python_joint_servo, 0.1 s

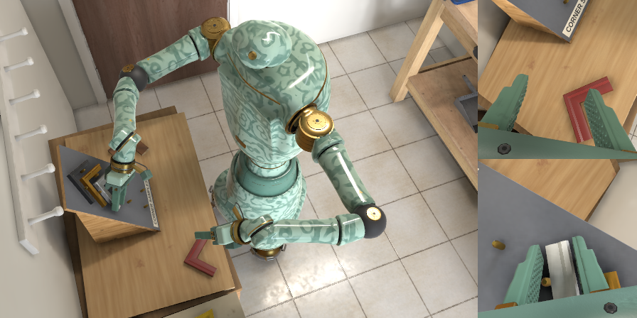R joints 91 12 -72 76 -143 87 -91, 644 21 190, 48 32 -82, 64 51 58, 32. L joints 99 80 -86 116 -83 58 -92, 490 268 211, 41 -62 -67, -82 6 -56, 60. Torso joints 305. Base. Camera 753 706 1502, -32 -39 -86, -79 62 2
right.servo_j([1.596, 0.204, -1.256, 1.318, -2.497, 1.513, -1.583])
right.gripper.move(0.032)
left.servo_j([1.736, 1.395, -1.503, 2.028, -1.454, 1.011, -1.600])
left.gripper.move(0.060)
torso.move(0.305)
base.move(0.000, 0.000, 0.000)

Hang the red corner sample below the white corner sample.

right.servo_j([1.605, 0.208, -1.259, 1.343, -2.500, 1.528, -1.568])
left.servo_j([1.734, 1.389, -1.505, 2.019, -1.458, 1.021, -1.577])
